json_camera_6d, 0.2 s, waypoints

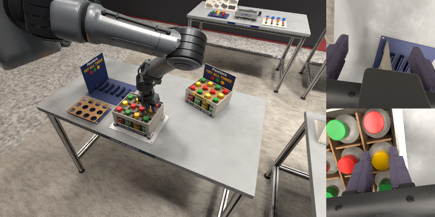R -61 3 1009, 9 55 83, 91 30 -30, 27. L -414 -507 1324, 3 69 72, 93 24 -27, 94. Base. Camera 826, 1 -73 -68
{"right": {"position": [-0.061, 0.003, 1.009], "rotation": [0.411, -0.779, 0.474, 0.907, 0.296, -0.301], "gripper": 0.027}, "left": {"position": [-0.414, -0.507, 1.324], "rotation": [0.361, -0.681, 0.637, 0.932, 0.241, -0.270], "gripper": 0.094}, "base": [0.000, 0.000, 0.000]}

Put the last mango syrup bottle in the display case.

{"right": {"position": [-0.061, 0.006, 1.011], "rotation": [0.411, -0.779, 0.473, 0.907, 0.297, -0.300], "gripper": 0.000}, "left": {"position": [-0.414, -0.507, 1.324], "rotation": [0.361, -0.681, 0.637, 0.932, 0.241, -0.271], "gripper": 0.094}, "base": [0.000, 0.000, 0.000]}
